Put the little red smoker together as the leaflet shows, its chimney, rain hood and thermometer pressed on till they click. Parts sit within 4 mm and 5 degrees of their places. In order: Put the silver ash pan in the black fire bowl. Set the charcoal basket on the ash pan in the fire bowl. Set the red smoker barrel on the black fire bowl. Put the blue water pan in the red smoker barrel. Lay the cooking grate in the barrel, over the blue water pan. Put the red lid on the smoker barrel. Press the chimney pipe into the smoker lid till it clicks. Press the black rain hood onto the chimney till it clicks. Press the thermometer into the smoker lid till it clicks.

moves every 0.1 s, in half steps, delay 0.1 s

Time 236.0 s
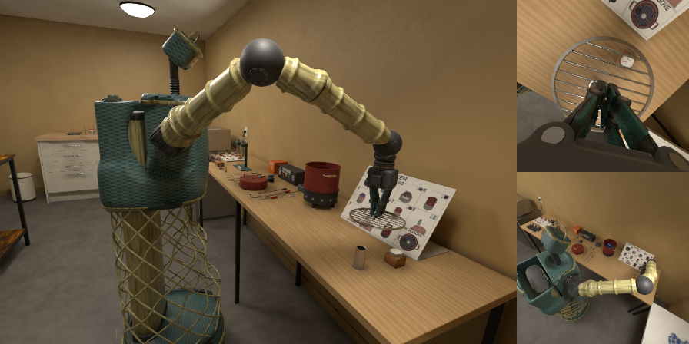C514 R606582467501600499568499427005e502472435

R491466611501480502500e511478534
R490468609502480499500
R489468611502480499500
R489468611500478500500e517480545
R489472611500478500500
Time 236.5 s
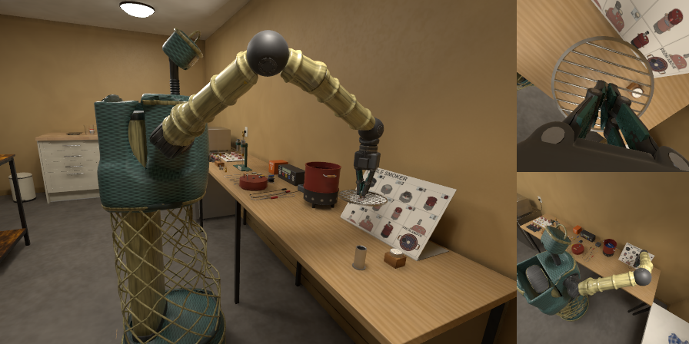C514 R603573499501600499582499443005e506464449

R491474611500480500500
R491476611501480502500
R489476611501478502500e522490552
R490476613502478499500e521492550
R489478611502480499500e521492556
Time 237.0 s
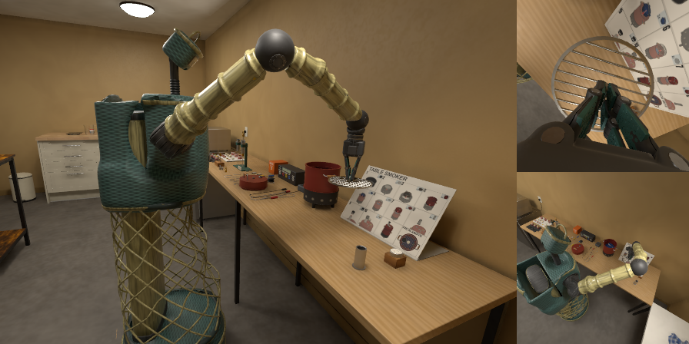C514 R600567526500600499591500459005e511460461

R489480611502480499500e523492562
R490482613500478500500e524496564
R490482613500478500500
R490484613500480500500
R490486613502480499500
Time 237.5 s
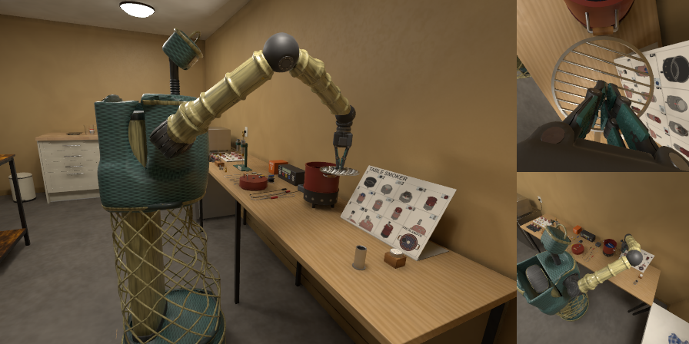C514 R597562559500600499598500479005e518458482

R490488613502478499500e522508566
R490490613502478499500e523512568
R490494613500478500500e520512573
R490496613500478500500e520514578
R490500613500480500500e519518580
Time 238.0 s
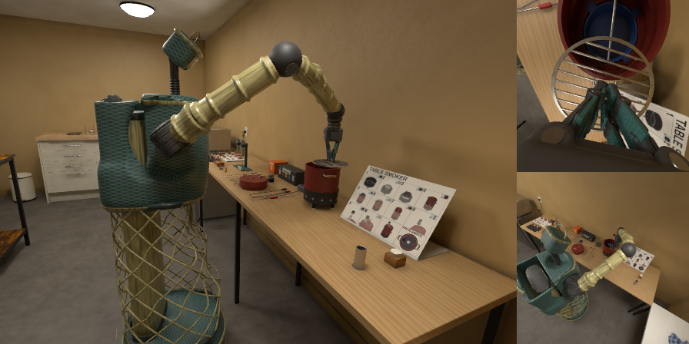C514 R594560590500600499600500499005e523461502

R490506602502482499500e517520575
R491512585502484499500e515522563
R493518561502488499500
R496520539502492499500
R499518522500496500500
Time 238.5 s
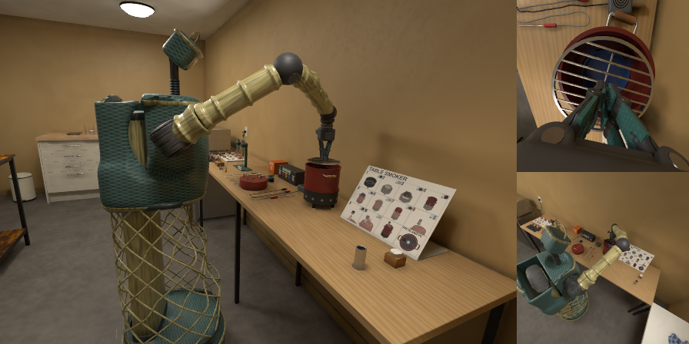C514 R592564610500600500599500512005e527466518

R499514509500498500500
R499508503
hold
hold
hold
hold
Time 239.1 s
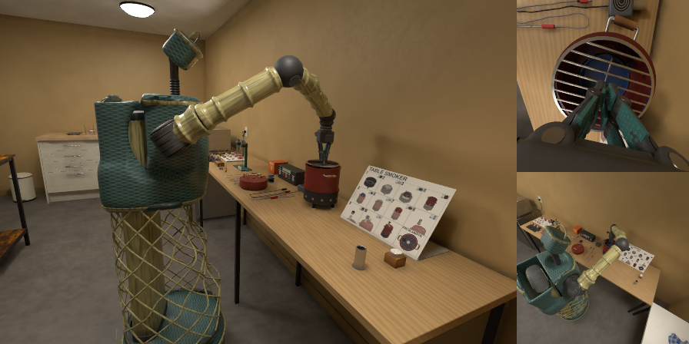C514 R592566611500600500599500513005e527467519

hold
R503502501
R505508503
R503512503
R501514502
R500516500
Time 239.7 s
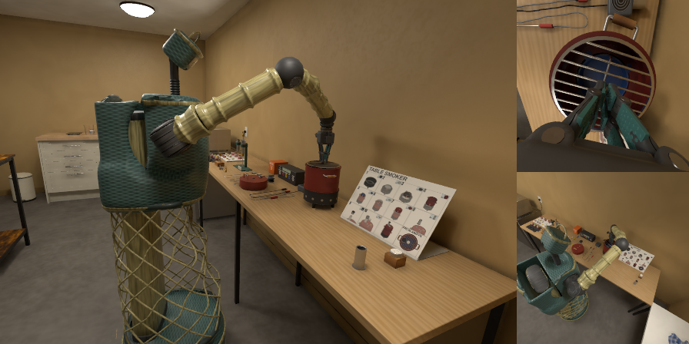C514 R593569612500600500599500513005e528468520

R499520498
R499522498
R498522501
R498516501
R498512501
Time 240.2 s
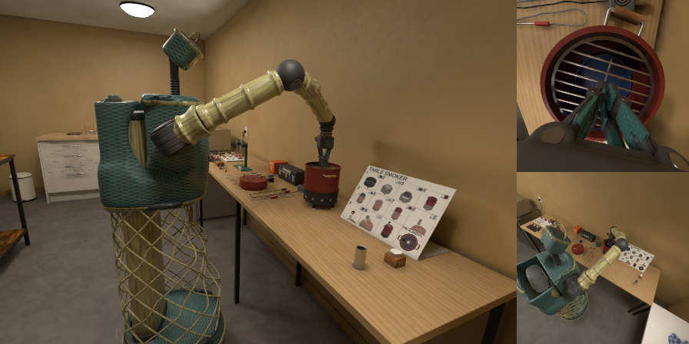C514 R593575612500600500599500513005e529471521

hold
R500502500
hold
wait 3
R500500500500500500540
R500500500500500500540
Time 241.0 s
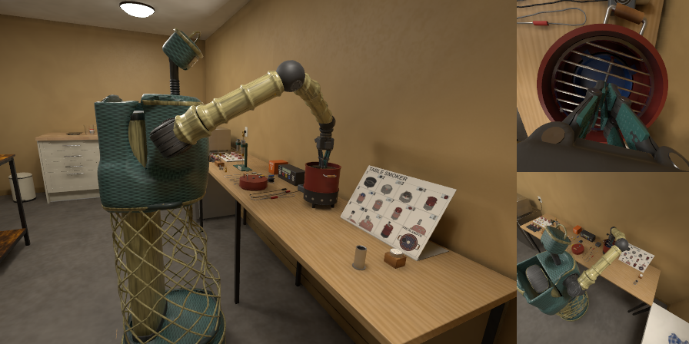C514 R593575612500600500599500513005e530471521

R500500500500500500540
R498500501500500500526
R498500501
hold
Re509514489
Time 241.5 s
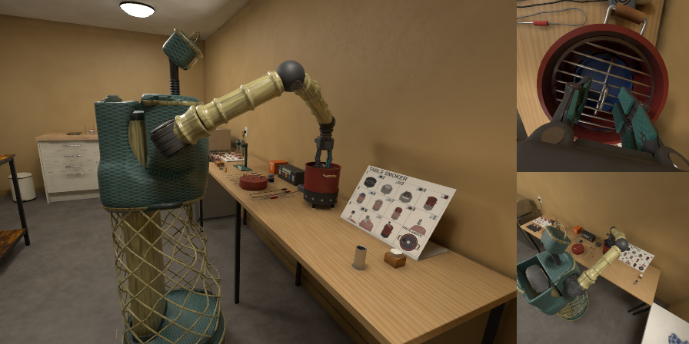C514 R593576612500600500599500513048e530471521

Re518530473
Re524544465
Re526550464
Re525552466
Re523552469
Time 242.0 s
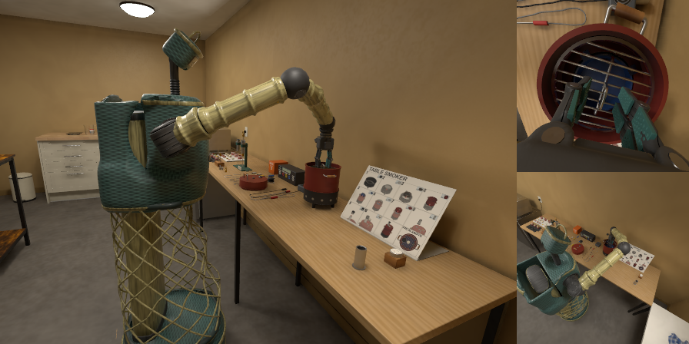C514 R593575612500600500599500513048e535482512

Re522556471
Re521558474
R500500500e520558477
Re518558479
R499488503e510536486
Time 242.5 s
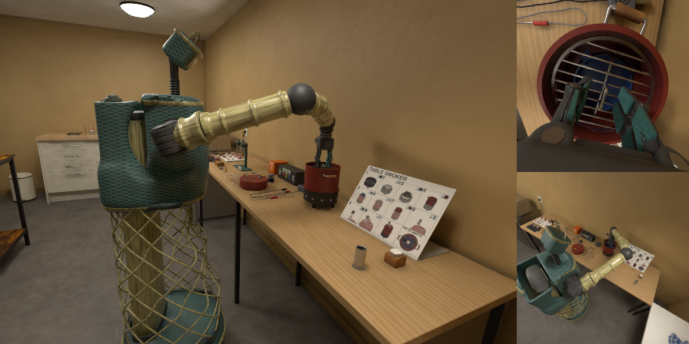C514 R593575612500600500599500513048e541497505

R499474503e501504496
R486458509500498500500e494480502
R468452519e493474504
R443462536500496500500e493474511
R418480551500494500500e494478519
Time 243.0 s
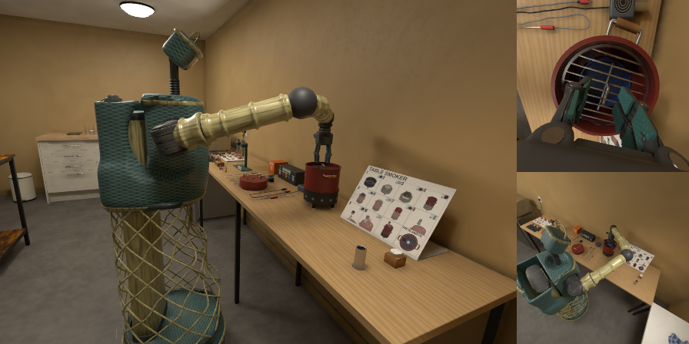C514 R589567614500600500599500514048e540494506

R405494557500492500500e494480527
R404500560500492500500e494482534
R402506560500492500500e496488537
R403510558500492500500e497492541
R405512557501492502500e498494543
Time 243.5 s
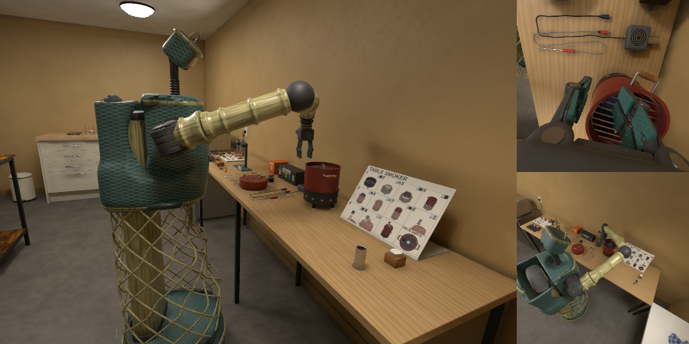C514 R563566629501600500598499521048e538489514

R405516557501492502500e496494550
R406518559501492502500e495496554
R406520559500494500500e495500554
R403522558500494500500e493500561
R405524557501492502500e491502562
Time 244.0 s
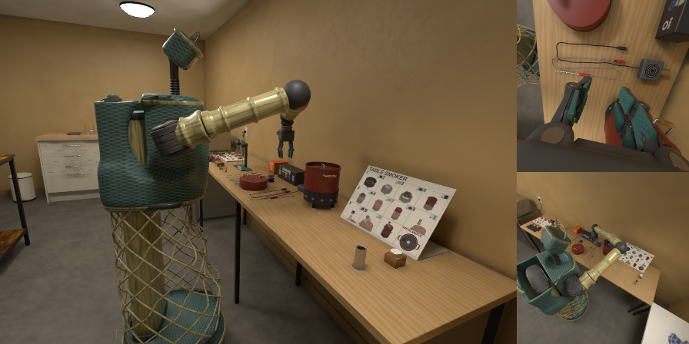C514 R538571645501600500596499527048e536488529

R405524557501492502500e490504565
R407526557500492500500e489510569
R407530557500492500500
R407532557501494502500
R409536556501494502500e483516573
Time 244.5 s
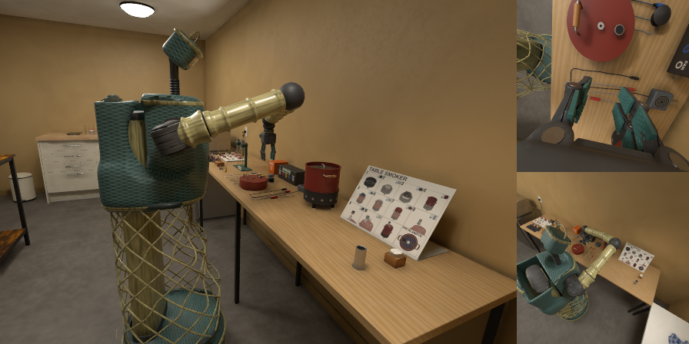C514 R513578660501600500594500535048e532489548

R410538553500492500500e490540571
R412544553502492499500e488544572
R416550551503494501500e480532572
R430550543500496500500e478528566
R446546533500496500500
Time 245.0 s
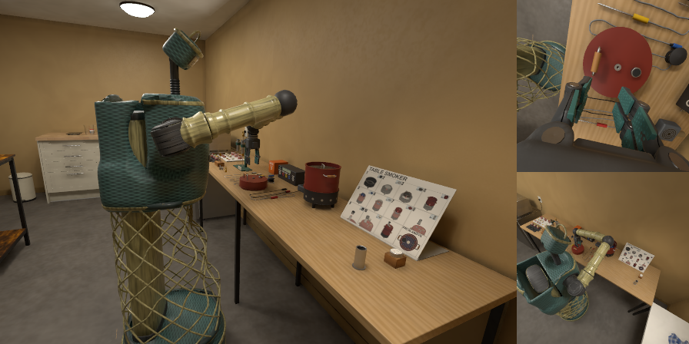C514 R489590674500600500592500540048e527498568

R467540520
R484532510
R493520504
R496512501
hold
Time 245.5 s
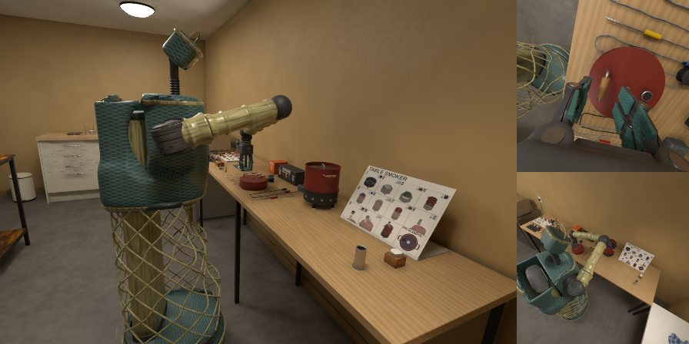C514 R483599678500600500591500541048e525501574

hold
hold
hold
R500500500
R502502499
hold
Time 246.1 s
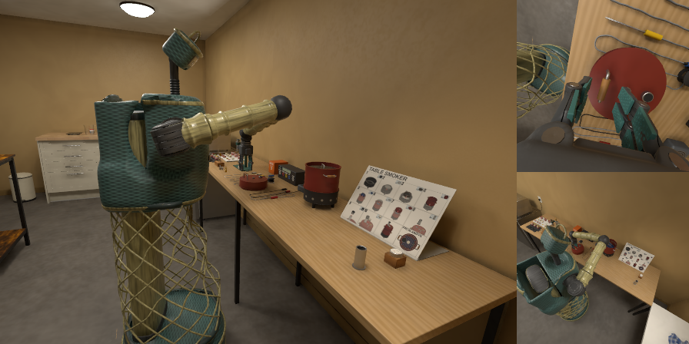C514 R483599678500600500591500541048e526501573

hold
hold
R500508500e503512501
R499518503
R501530502
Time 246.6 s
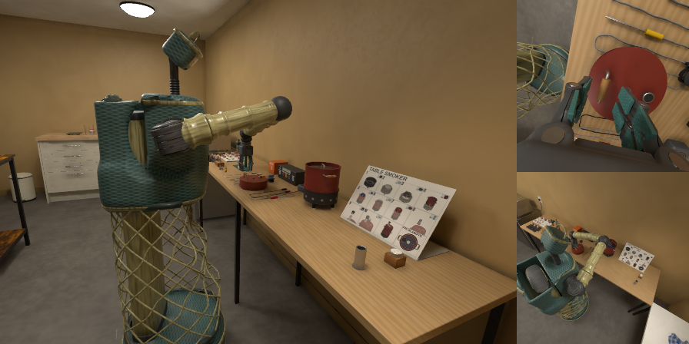C514 R483601678500600500591500541048e526503574

R500538500
R500542500e503526508
R498540501
R499536498
R500530500
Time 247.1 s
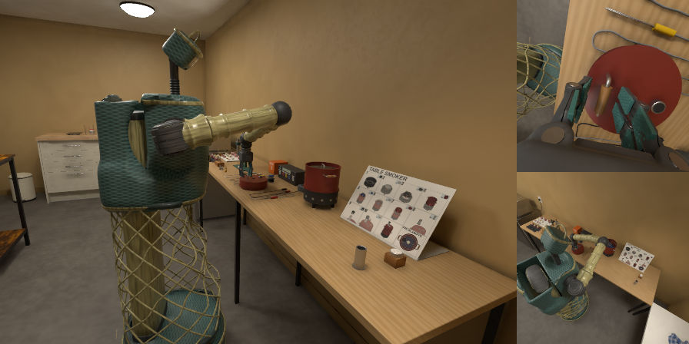C514 R483612678500600500591500541048e526509576

R498522501
R498516501
R500510500
hold
R499504498
hold
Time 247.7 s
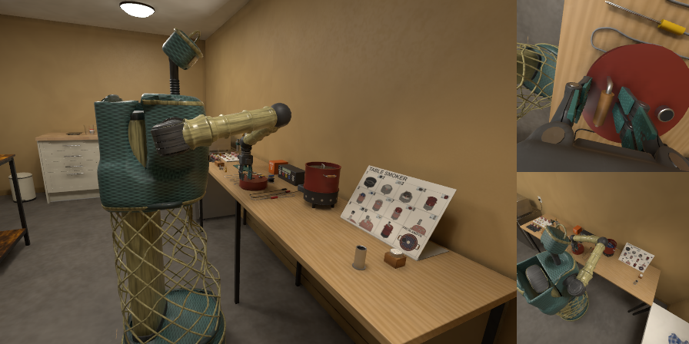C514 R483615678500600500591500541048e526510577

hold
R499504498500498500490
R499504498500498500490
R502504499500500500460
R500506500500500500490
R500506500500500500490
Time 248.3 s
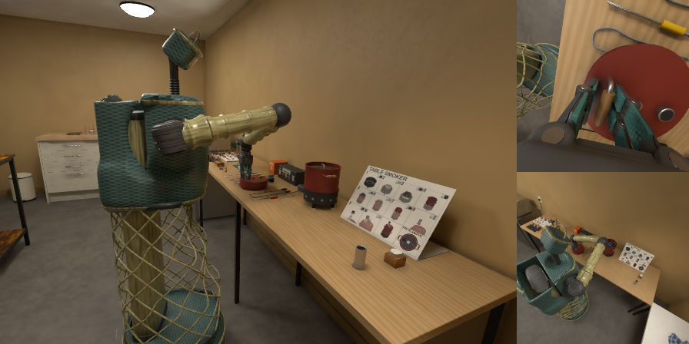C514 R483615678500600500591500542014e526510577

R498504501500500500493
R500504500500500500482e502508499
Re502508499
hold
hold
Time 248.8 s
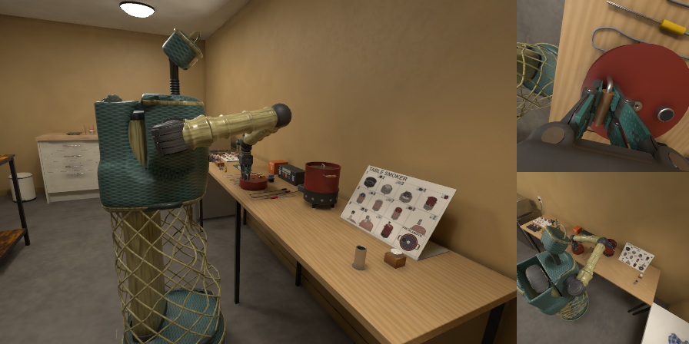C514 R483615678500600500591500542014e526511577

R500496500
R500482500
R504456499e502480489
R510432492501498497500e505466477
R520414485501492497500e509454463
R535404473500488500500e512448449
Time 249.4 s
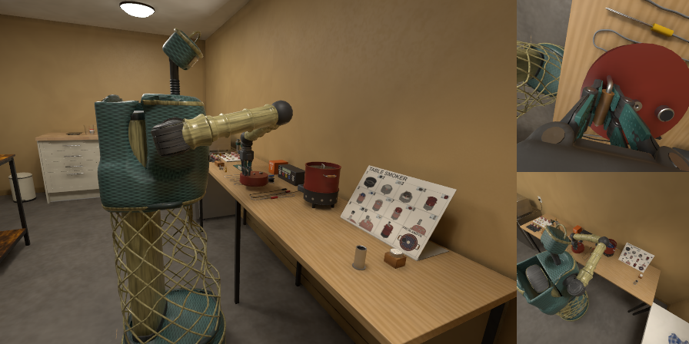C514 R485603677500600500590500544014e527505572

R549402464500486500500e517450437
R559408457501482497500e519456430
R564416453501478497500e519464426
R570422451499478498500e519470424
R573426448499478498500e518474422
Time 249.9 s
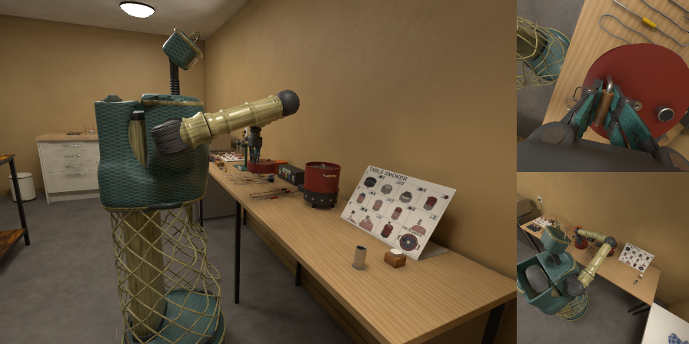C514 R501580665500600500581500559014e533495553

R574430445499476498500e517478420
R576436443500476500500
R580438442502476499500
R581442441501474497500e510488423
R581446441501474497500e509494427
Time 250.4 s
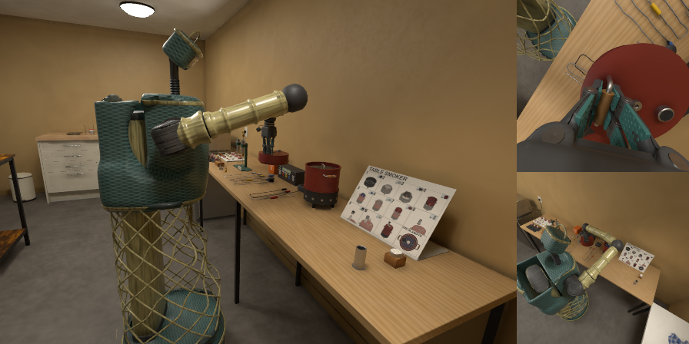C514 R522563650499600500565500576014e537491532

R583450440499474498500e508498430
R585452438499474498500e506498430
R583456438501472497500e505500433
R585458438501472497500e504502435
R586462437501472497500e502504438
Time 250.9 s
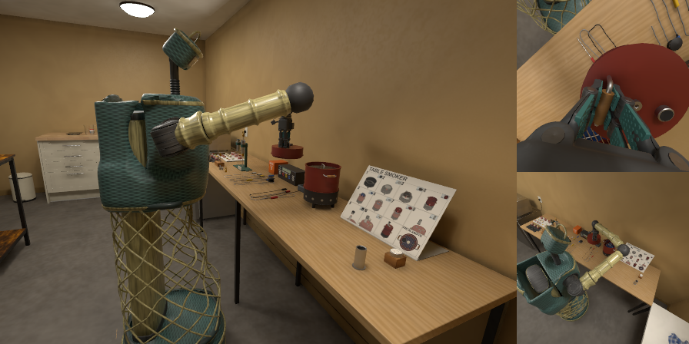C514 R544551634500600500543500590014e539491514

R588468436501472497500e501506441
R590470436502472499500e500508445
R588474435500472500500e500510449
R590480434501472497500e499510454
R590486434501472497500e500514456
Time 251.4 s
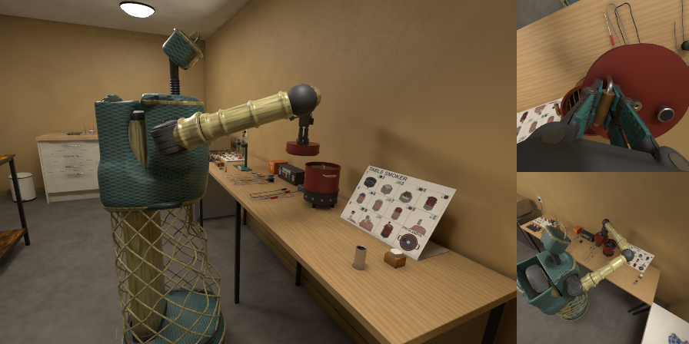C514 R569545616500600500517501599014e539494500

R590494434502472499500e501520460
R590504434501472497500e502524463
R580516442501474497500
R564524453502478499500
R545530470502486499500
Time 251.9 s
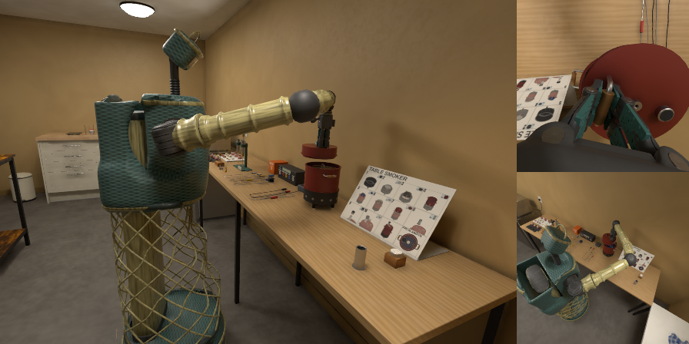C514 R591548600499600500492500600014e540500492

R526528483501492497500
R510522492
R501512497502498499500e504518494
R498506501e503514497
hold
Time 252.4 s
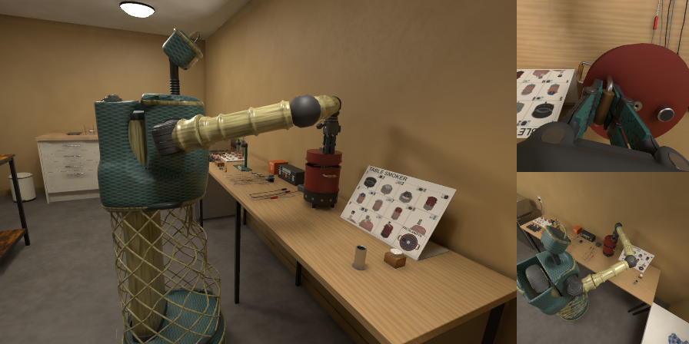C514 R595554597500600500488500599014e541504490

hold
R498496501
hold
hold
R500502500
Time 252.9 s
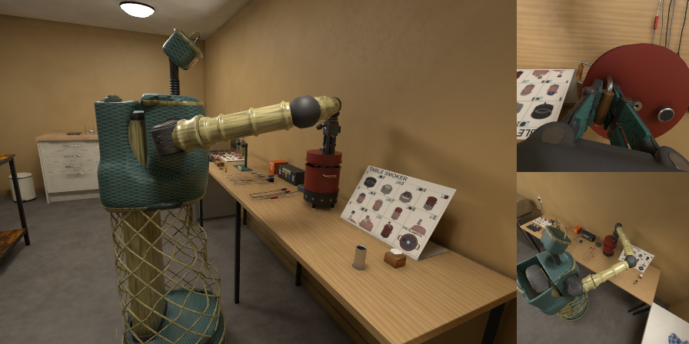C514 R595554597500600500488500599014e541504490

R500506500
R500512500
R498516501
R498518501
R498514501
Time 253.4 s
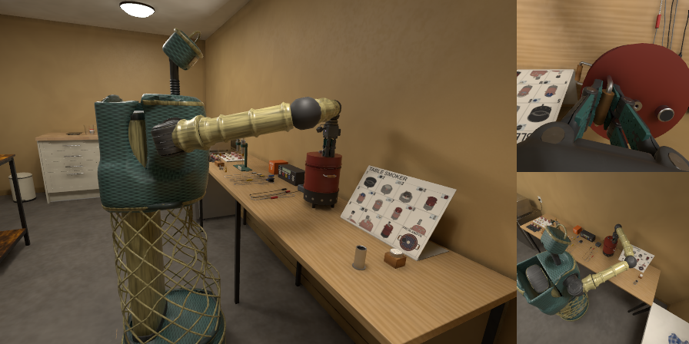C514 R595559597500600500488500599014e541505490

R500510500503500501500
R500508500
hold
R498500501
hold
hold
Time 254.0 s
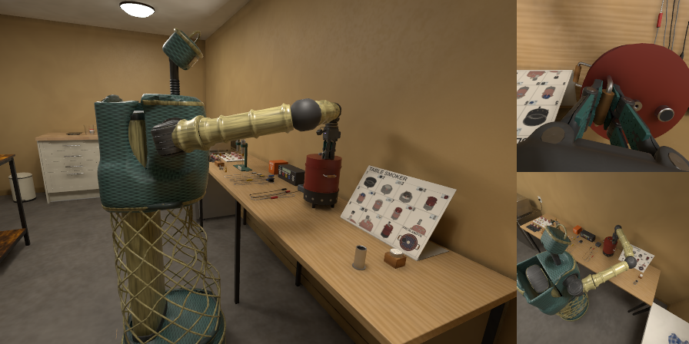C514 R595561597500600500488500599014e541506489

R499502503500500500540
R499502503500500500540
R498502501500500500540
R499502498500500500535
hold
hold
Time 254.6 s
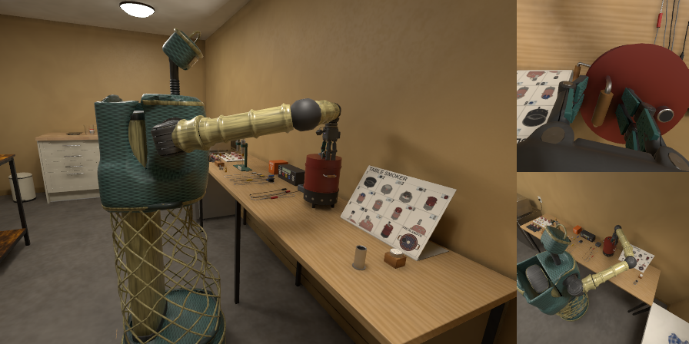C514 R595561597500600500488500599066e541506489

R501492502e499502498
R503478501e501500504
R502458499
R499436498
R496430480500504500500
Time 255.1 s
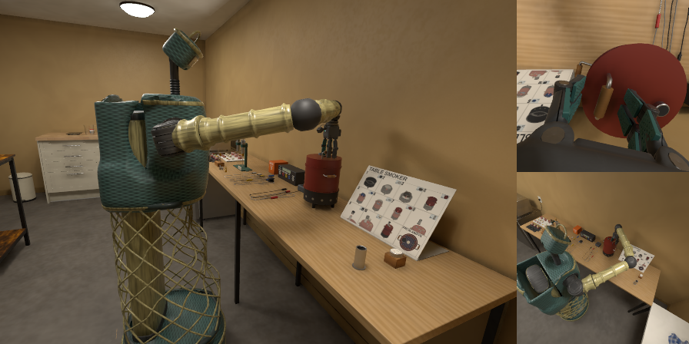C514 R595555597500600500488500599066e541503490

R497440446500514500500e485476456
R500466411500522500500e482492428
R500496392500526500500e476502409
R498518389500526500500e472506404
R497528391501526502500e471512406
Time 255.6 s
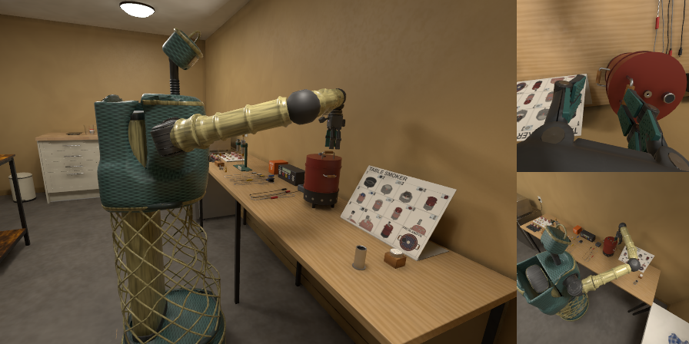C514 R595546577501600500504500600066e535500471

R497532396501526502500e470518411
R498536393498526501500e467522414
R500538392498526501500e464520417
R498540395498526501500e463522422
R497540398500526500500e462524426
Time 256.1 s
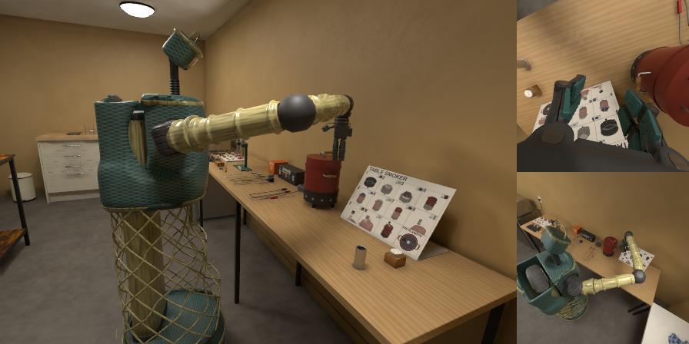C514 R595555548500600500528499596066e526505447

R497542398500526500500e458526426
R497544398500526500500e457526430
R497544398498526501500e457524436
R498546399498524501500e456526439
R498548401500524500500e455526441
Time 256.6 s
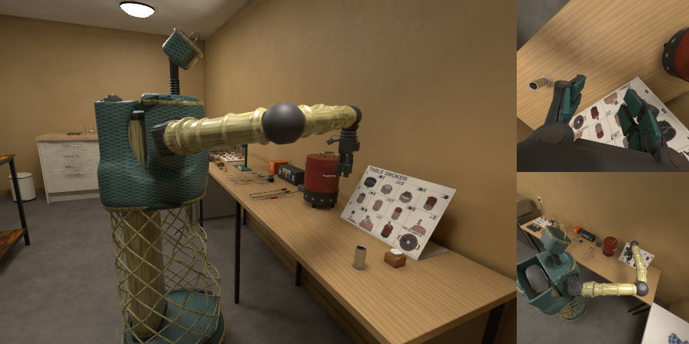C514 R594567521500600500551500586066e514513428

R498550401500526500500e454526444
R498548399500526500500e452526446
R498550401500524500500e454528450
R497552402498524501500e452526453
R497554404498524501500e457522460
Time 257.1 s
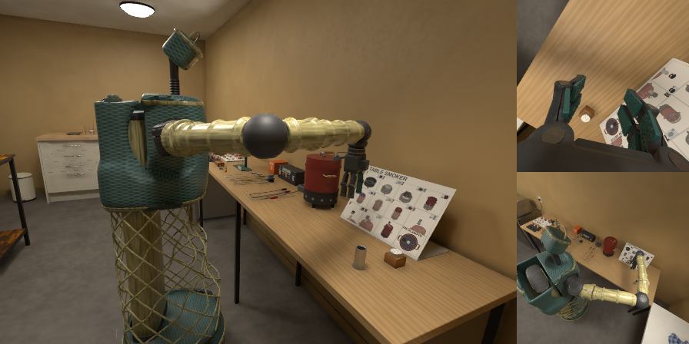C514 R594581493500600501569499572066e502520414

R498554406500524500500e455524460
R498558406500524500500e459522465
R498562406498524501500e457524466
R497556417499520498500e468524475
R499550433500516500500e475518481
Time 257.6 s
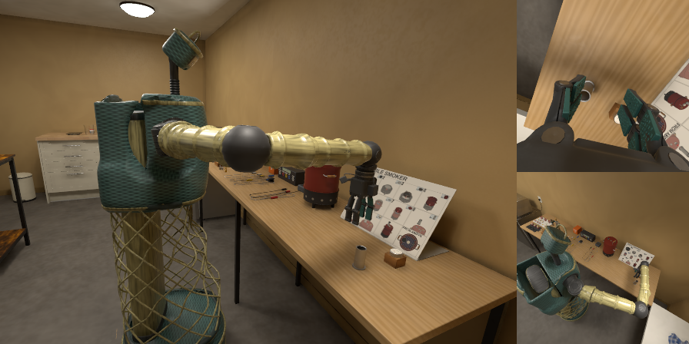C514 R594595470500600500582500557066e493525406

R499540452500512500500e483516487
R499528471497508499500
R499520484497504499500
R498512494
hold
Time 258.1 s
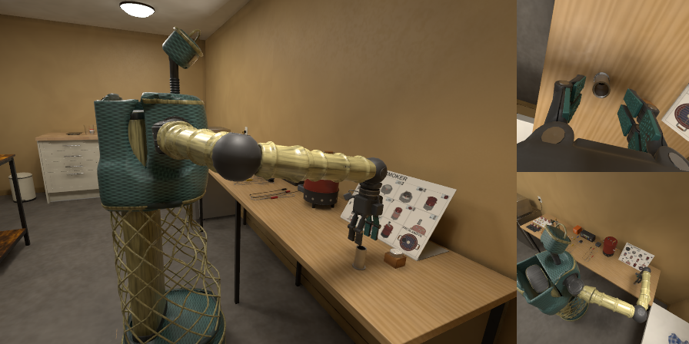C514 R594606457500600500588500548066e488529403

R499500503
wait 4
R499498503
hold
hold
hold
R501508502
R500516500
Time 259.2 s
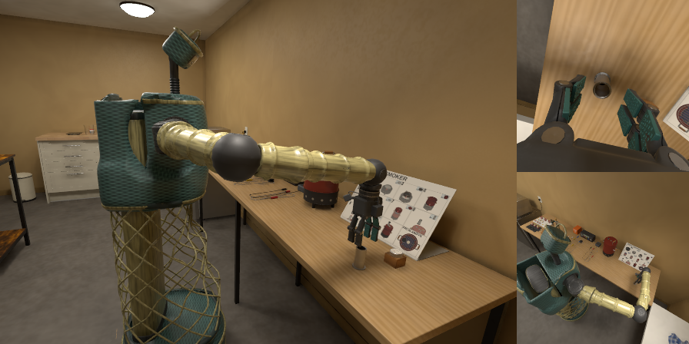C514 R594606458500600500588500548066e488529403

R498526501
R498532501
R499534503
R501530502
R501522502
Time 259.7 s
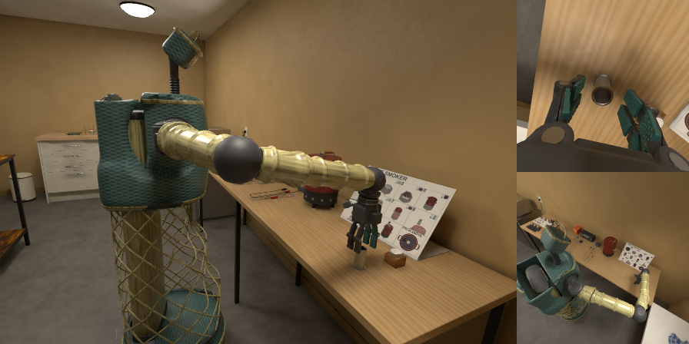C514 R594614458500600500588500548066e490531404

R498516501
R498510501
hold
R501500502
hold
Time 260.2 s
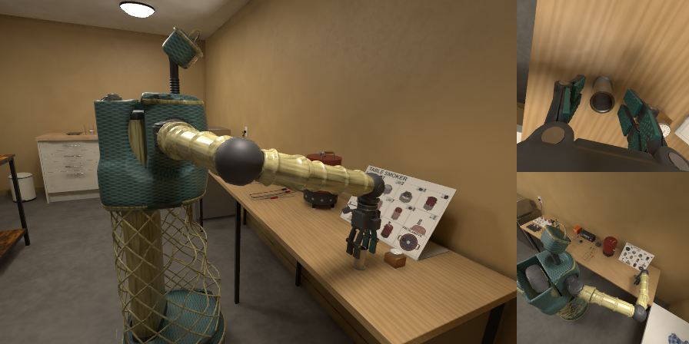C514 R594617457500600500588500548066e490531404

hold
R498498501500502500460
R498498501500502500460
R498498501500500500460
R501498502500498500462
R501498502
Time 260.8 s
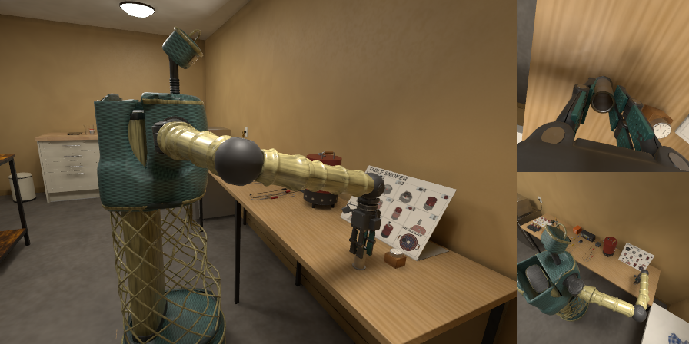C514 R594617457500600500588500548032e490531404

R501486504
R500472506e497500497
R500452519
R500438532
R501422548
